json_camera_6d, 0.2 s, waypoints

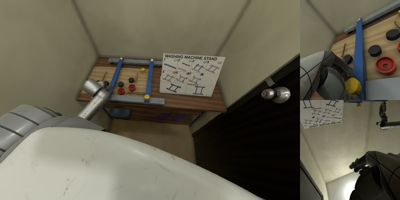R 281 406 368, 50 -67 -55, -60 -73 35, 104, tips 9 -10 133, 25 112 135, 7 113 135, -11 113 131. L -323 -48 779, 1 52 85, 36 79 -49, 40, tips 14 -22 134, 26 -78 136, 7 -78 136, -11 -44 66. Base. Camera 719, 0 -53 -85
{"right": {"position": [0.281, 0.406, 0.368], "rotation": [0.632, -0.158, 0.758, -0.595, -0.725, 0.345], "gripper": 0.104, "thumb": [0.009, -0.010, 0.133], "index": [0.025, 0.112, 0.135], "middle": [0.007, 0.113, 0.135], "ring": [-0.011, 0.113, 0.131]}, "left": {"position": [-0.323, -0.048, 0.779], "rotation": [0.934, -0.306, 0.182, 0.356, 0.794, -0.492], "gripper": 0.040, "thumb": [0.014, -0.022, 0.134], "index": [0.026, -0.078, 0.136], "middle": [0.007, -0.078, 0.136], "ring": [-0.011, -0.044, 0.066]}, "base": [0.000, 0.000, 0.000]}

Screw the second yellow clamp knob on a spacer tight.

{"right": {"position": [0.281, 0.405, 0.368], "rotation": [0.633, -0.159, 0.758, -0.596, -0.725, 0.346], "gripper": 0.104, "thumb": [0.009, -0.010, 0.133], "index": [0.025, 0.112, 0.135], "middle": [0.007, 0.113, 0.135], "ring": [-0.011, 0.113, 0.131]}, "left": {"position": [-0.321, -0.048, 0.779], "rotation": [0.665, -0.635, 0.394, 0.747, 0.568, -0.345], "gripper": 0.039, "thumb": [0.014, -0.024, 0.134], "index": [0.026, -0.078, 0.136], "middle": [0.007, -0.078, 0.136], "ring": [-0.011, -0.044, 0.071]}, "base": [0.000, 0.000, 0.000]}
